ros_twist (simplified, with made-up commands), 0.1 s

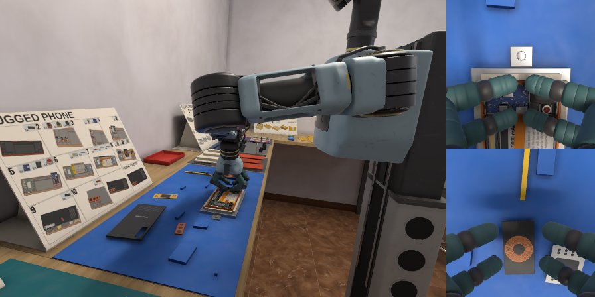R 426 -235 39, 26 3 -96, 11 -99 0, 35, tips 19 -26 110, 19 25 110, -19 26 110, -19 -26 110. L 367 -71 16, -1 -29 -96, -100 3 0, 5, tips 19 11 109, 19 -10 108, -19 -10 108, -19 10 108. Base. Camera 238 708 326, 20 -96 -21, -97 -21 6

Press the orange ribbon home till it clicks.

right_twist: {linear: {x: 0.000, y: 0.000, z: 0.000}, angular: {x: 0.00, y: 0.00, z: 0.00}}
right_gripper: {position: 0.035}
right_thumb: {thumb_x: 0.000, thumb_y: 0.000, thumb_z: 0.000}
right_index: {index_x: 0.000, index_y: 0.000, index_z: 0.000}
right_middle: {middle_x: 0.000, middle_y: 0.000, middle_z: 0.000}
right_ring: {ring_x: 0.000, ring_y: 0.000, ring_z: 0.000}
left_twist: {linear: {x: 0.004, y: 0.002, z: 0.004}, angular: {x: 0.00, y: 0.00, z: 0.00}}
left_gripper: {position: 0.006}
left_thumb: {thumb_x: 0.000, thumb_y: 0.000, thumb_z: 0.000}
left_index: {index_x: 0.000, index_y: 0.000, index_z: 0.000}
left_middle: {middle_x: 0.000, middle_y: 0.000, middle_z: 0.000}
left_ring: {ring_x: 0.000, ring_y: 0.000, ring_z: 0.000}
cmd_vel: {linear: {x: 0.000, y: 0.000}, angular: {z: 0.00}}
